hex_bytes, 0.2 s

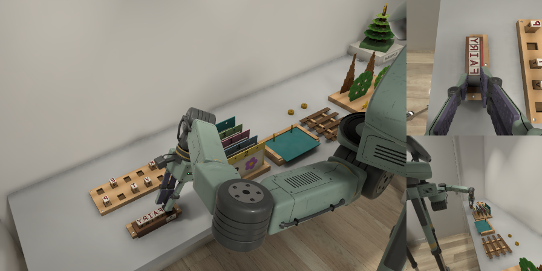R -148 754 688, -42 86 -27, -54 0 84, 21. Base. Camera 814, -4 61 79, 100 6 0

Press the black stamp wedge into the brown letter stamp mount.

7D380285A800800800EBD800800800
